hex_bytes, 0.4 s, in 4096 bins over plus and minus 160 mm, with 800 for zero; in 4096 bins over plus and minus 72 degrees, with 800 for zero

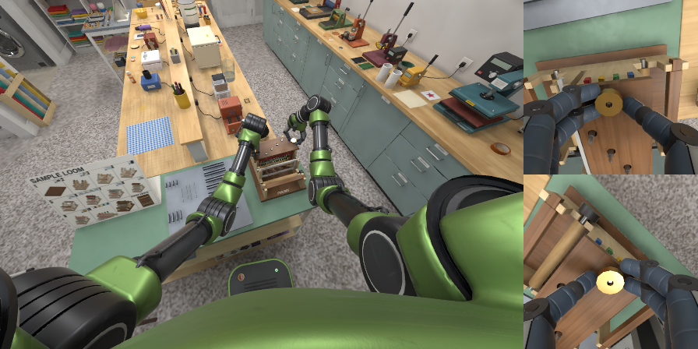R 166 678 621, 2 100 -1, 91 -2 -42, 24, tips 0 -22 145, 12 18 146, -12 20 147. L -34 678 557, 0 100 0, -9 0 100, 20, tips 0 19 144, 12 -19 146, -12 -16 146. Base. Camera 899, 0 85 52, 100 0 0

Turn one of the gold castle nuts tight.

8047FB80280080169DFE280093176280071379B8007147938147F780580880029ED8F8007D37FC80081A7F980080B801800800800
